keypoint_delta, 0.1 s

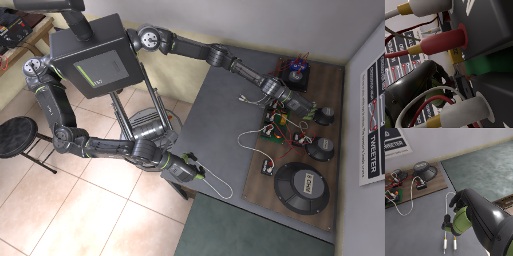R -36 684 211, 47 76 45, 54 15 -83, 11, tips 18 28 107, 18 65 107, 7 44 74, -10 40 66, -22 39 59. L 458 754 460, 86 46 21, -26 5 96, 0, tips 14 -36 106, 18 -55 109, 7 -45 63, -10 -43 56, -22 -42 51. Base. Camera 807, -8 88 46, 100 9 0

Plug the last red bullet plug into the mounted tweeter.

R501501499498499505503500497t500500500i500500500m500500499r500500500l501500500 L499514501497502506499502497t506483490i504518488m500500501r500500500l500500500 B500500500
